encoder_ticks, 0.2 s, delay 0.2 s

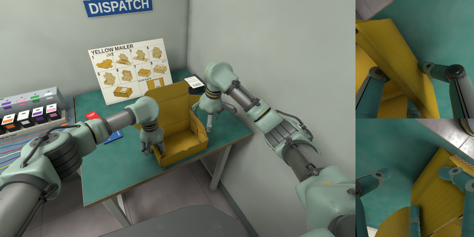R joints 54 36 -38 86 107 -138 -16, 568 -306 908, 9 1 -100, -14 99 0, 84, tips 0 -50 146, 44 24 147, -44 25 147. L joints 73 -3 -90 58 104 -96 10, 547 -69 822, 0 -4 -100, -16 99 -4, 4, tips 0 13 144, 5 -7 141, -6 -7 142. Torso joints 391. Base. Head -18 44. Camera 105 -27 1430, 68 -22 -70, -31 -95 0
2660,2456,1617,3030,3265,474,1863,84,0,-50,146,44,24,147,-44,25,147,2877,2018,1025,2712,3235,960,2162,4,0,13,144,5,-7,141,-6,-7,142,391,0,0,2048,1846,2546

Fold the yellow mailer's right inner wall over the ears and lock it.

2690,2417,1550,3016,3309,449,1941,84,0,-50,146,44,24,147,-44,25,147,2876,2019,1026,2713,3234,962,2160,9,0,-7,132,-12,7,126,14,7,124,391,0,0,2048,1846,2546
